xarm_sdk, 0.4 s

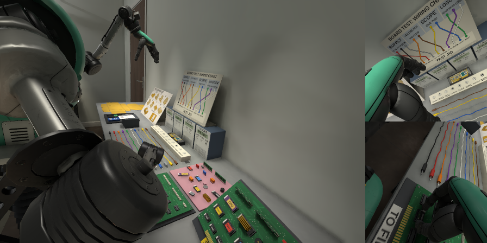R 268 -104 33, 0 0 -100, 14 99 0, 10, tips 15 28 124, 15 63 126, 6 43 73, -10 40 65, -21 39 59. L 451 264 498, -1 0 -100, -100 0 1, 96, tips 15 12 123, 21 -106 124, 4 -106 125, -13 -107 122, -28 -104 102. Base. Camera 79 -610 478, 56 77 -31, 82 -57 9
right.set_servo_cartesian([267.9, -103.9, 33.1, -179.8, 0.1, 172.2])
right.set_gripper_position(90)
right.move_thumb(15.0, 28.2, 124.3)
right.move_index(15.4, 63.2, 125.6)
right.move_middle(6.5, 43.4, 73.0)
right.move_ring(-9.9, 40.1, 64.8)
right.move_little(-21.5, 39.0, 58.5)
left.set_servo_cartesian([450.6, 264.0, 498.2, 179.7, -0.1, -90.0])
left.set_gripper_position(850)
left.move_thumb(15.0, 12.0, 123.1)
left.move_index(21.1, -105.7, 124.2)
left.move_middle(4.0, -106.2, 125.3)
left.move_ring(-12.5, -106.9, 121.5)
left.move_little(-28.1, -104.4, 102.2)
base.move(0.0, 0.0, 0.0)

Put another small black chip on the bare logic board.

right.set_servo_cartesian([267.6, -102.9, 29.8, -179.8, 0.1, 172.7])
right.set_gripper_position(61)
right.move_thumb(15.2, 30.3, 123.8)
right.move_index(16.0, 61.2, 125.2)
right.move_middle(6.4, 43.3, 72.9)
right.move_ring(-10.0, 40.1, 65.4)
right.move_little(-20.6, 38.8, 58.8)
left.set_servo_cartesian([450.5, 264.0, 498.3, 179.7, -0.1, -90.0])
base.move(-0.1, 0.0, 0.0)
